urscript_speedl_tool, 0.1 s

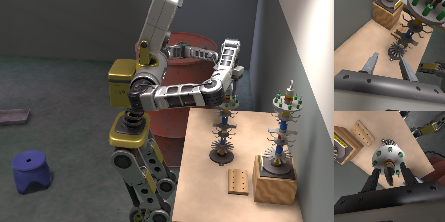R 274 841 1578, 0 100 1, -81 0 58, 56. L 304 958 1734, 19 68 -70, -97 0 -26, 56. Base. Camera 1205, 0 52 86, 100 -1 0

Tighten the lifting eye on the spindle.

speedl(in_tool([0.000, 0.000, 0.000, 0.03, 0.02, -0.22]), a=5) # right
rq_move(125) # right
speedl(in_tool([0.000, 0.000, 0.000, 0.00, 0.00, 0.00]), a=5) # left
rq_move(124) # left
set_base([0.000, 0.000, 0.00])
